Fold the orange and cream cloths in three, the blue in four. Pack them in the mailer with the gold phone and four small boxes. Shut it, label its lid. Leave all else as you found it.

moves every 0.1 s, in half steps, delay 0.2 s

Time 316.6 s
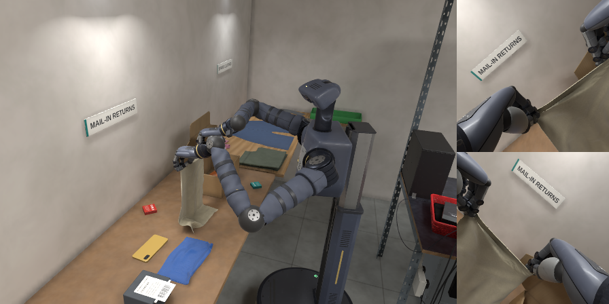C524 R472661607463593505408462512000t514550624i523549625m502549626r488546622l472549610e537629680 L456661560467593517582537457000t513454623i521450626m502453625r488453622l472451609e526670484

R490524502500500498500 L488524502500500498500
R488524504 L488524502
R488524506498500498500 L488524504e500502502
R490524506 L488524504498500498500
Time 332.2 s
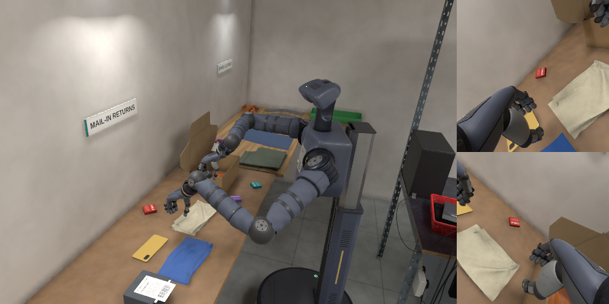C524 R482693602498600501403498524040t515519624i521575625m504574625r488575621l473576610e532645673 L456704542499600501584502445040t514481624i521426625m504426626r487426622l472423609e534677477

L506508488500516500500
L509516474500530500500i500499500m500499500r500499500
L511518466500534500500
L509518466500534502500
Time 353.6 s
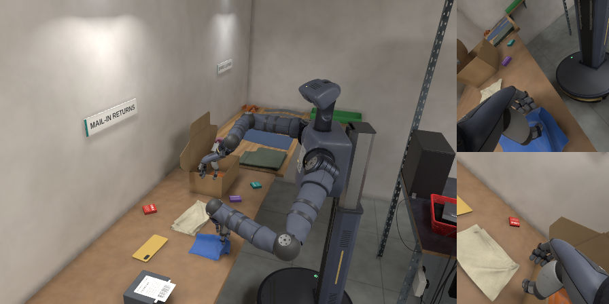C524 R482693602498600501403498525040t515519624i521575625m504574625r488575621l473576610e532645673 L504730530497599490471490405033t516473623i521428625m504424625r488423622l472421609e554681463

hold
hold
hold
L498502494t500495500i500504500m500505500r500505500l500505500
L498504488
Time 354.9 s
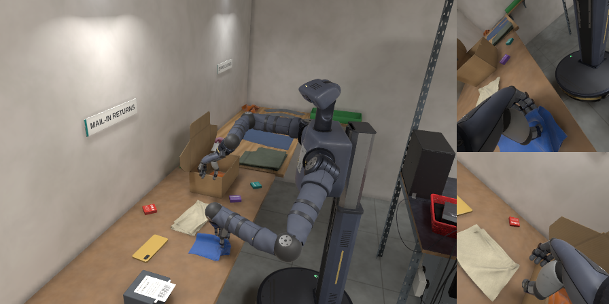C524 R482693602498600501403498525040t515519624i521575625m504574625r488575621l473576610e532645673 L503732529497599490471490405026t515474624i521432625m504435625r488435622l472433609e555681462

Lt500496500i500504500m500505500r500505500l501506500
Lt500496500i500504500m500505500r500505500l500506500
Lt500496500i500505500m500505500r500505500l500505500
Lt500496500i500505500m500505500r500505500l500505500
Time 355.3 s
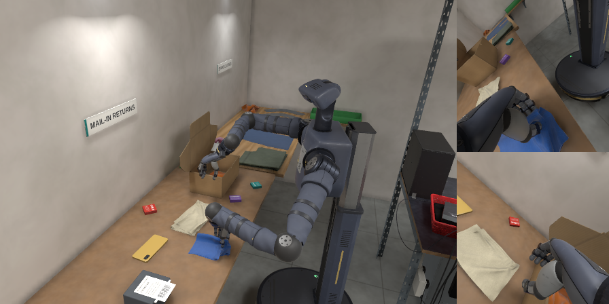C524 R482693602498600501403498525040t515519624i521575625m504574625r488575621l473576610e532645673 L503733529497599490471490405016t515470624i521437625m504441625r488441622l473440609e555681462

Lt500495500i500505500m500505500r500505500l500506500
Lt500495500i500505500m500506500r500505500l500506500
Lt500494500i500505500m500506500r500505500l500506500
Lt500494500i500506500m500507499r500505500
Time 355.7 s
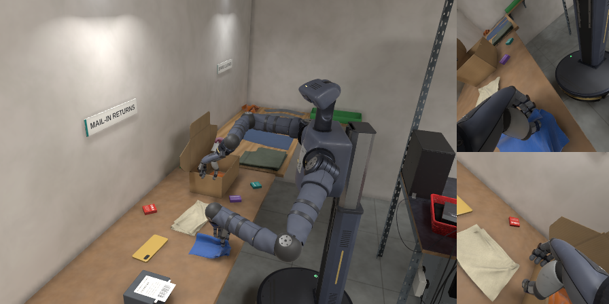C524 R482693602498600501403498525040t515519624i521575625m504574625r488575621l473576610e532645673 L503733529497599490471490405008t515466625i521442626m504446626r488447622l472447610e555681462

Lt500493500i500507500m500507499r500505500
Lt500497499i500508499
Li500509498
Lt501483495i499509497m501507497
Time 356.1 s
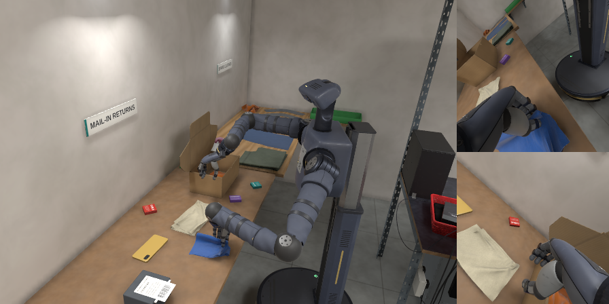C524 R482693602498600501403498525040t515519624i521575625m504574625r488575621l473576610e532645673 L503732529497599490471490405003t515465626i521445627m503449627r488452622l472451609e555681462

Lt502471490i498513495m502509495
Lt504461483i498518492m502511494
Lm502512493
Li499519491
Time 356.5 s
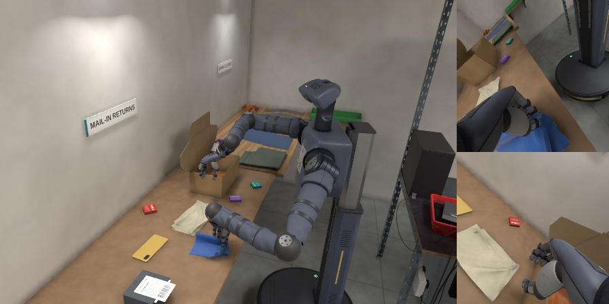C524 R482693602498600501403498525040t515519624i521575625m504574625r488575621l473576610e532645673 L503732529497599490471490405000t516463626i520448626m505450627r488453622l472451609e555681462

hold
Lt504464483i499520491
hold
hold
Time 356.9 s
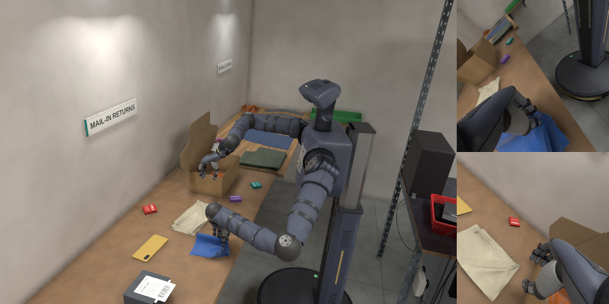C524 R482693602498600501403498525040t515519624i521575625m504574625r488575621l473576610e532645673 L503732529497599490471490405000t516462625i522447626m502451627r488453622l472451609e555681462

L498500500t503467485i497518492m503509494r500498500l500499500
L496500500t501483493i498506497m502500497r500494500l499491501
Lt499504498i499490500m501487499r499485501l499484501
Lt499514499i499486500m501485499r500483500l500479500
L500498500t499517500i499484500m502487499r500482501l501484499
L500498500i500488499m501489500r500490499l501492499
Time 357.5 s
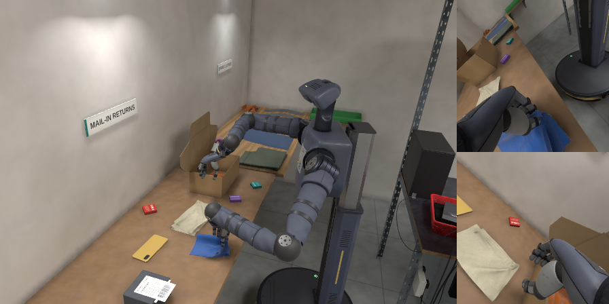C524 R482694602498600501403498525040t515519624i521575625m504574625r488575621l473576610e532645673 L502732529497599490471490405004t516462624i521442626m503444625r487444622l471440610e554682463

Lt500505500i500492498m501494500l501497499
Lt499500500i500498499
Lt500499500i500501500r500499500
Li500503501
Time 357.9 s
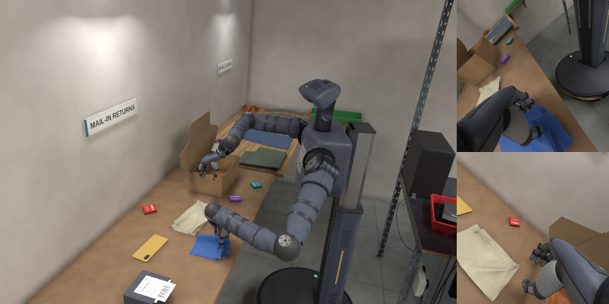C524 R482693602498600501403498525040t515519624i521575625m504574625r488575621l473576610e532645673 L502732529497599490471490405032t515477624i521429625m504431625r487431622l472429609e554681463

hold
hold
hold
hold
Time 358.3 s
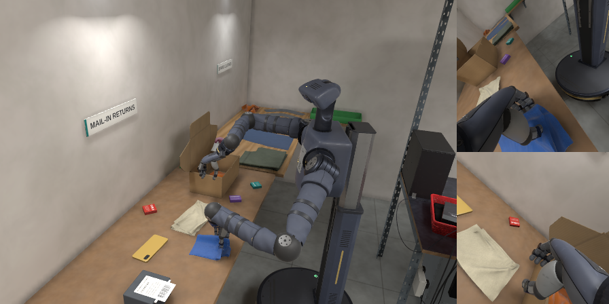C524 R482693602498600501403498525040t515519624i521575625m504574625r488575621l473576610e532645673 L502732529497599490471490405031t515476624i521431626m504430625r487430621l473428609e554681463

hold
L500486502
L500470502
L500464502
L500466502
L500466502
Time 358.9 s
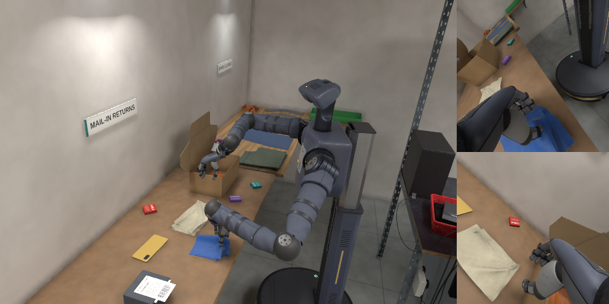C524 R482693602498600501403498525040t515519624i521575625m504574625r488575621l473576610e532645673 L502728529497599490471490405031t515476624i521431626m504430625r487430621l473428609e554680462

L498466502
L492466506502488500500
L486464510504476500500t500501500i500499500r500499500
L482464512506472500500
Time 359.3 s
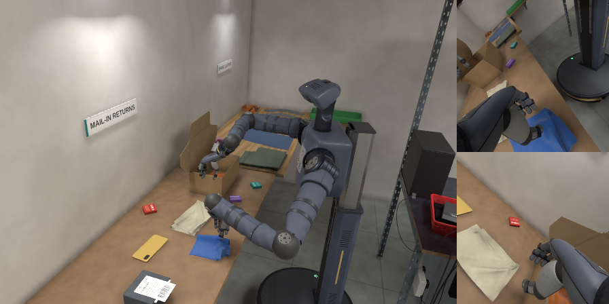C524 R482693602498600501403498525040t515519624i521575625m504574625r488575621l473576610e532645673 L502721529497599490472490405031t515476624i521431626m504430625r487430621l473428609e553678462

L482466512506472500500m500499500l500499500
L484466512506472500500
L484466512506470502500i500499500m500499500r500499500
L484466512504470502500l500499500
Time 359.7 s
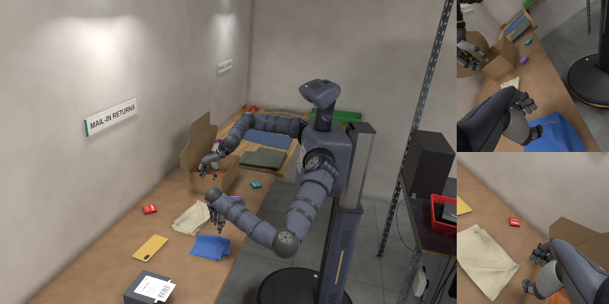C524 R482693602498600501403498525040t515519624i521575625m504574625r488575621l473576610e532645673 L498713532499600494492494400032t515477624i521430626m504430625r487429622l473428609e552676461

L482466512504472500500t500501500m500499500
L482466512506472500500
L484466512506470502500i500499500r500499500l500499500
L484464512506470502500
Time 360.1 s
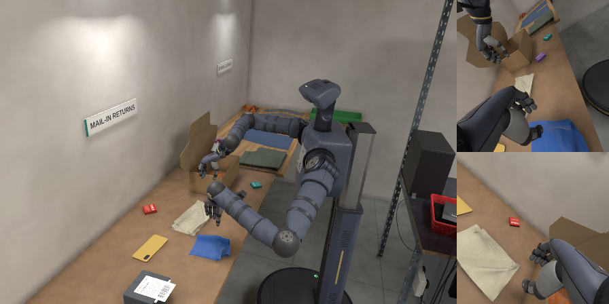C524 R482693602498600501403498525040t515519624i521575625m504574625r488575621l473576610e532645673 L495706535500600497514498401033t515477624i521429626m504429625r487428622l473427609e552675461

L486466510506474500500
L490480506504484500500
hold
hold
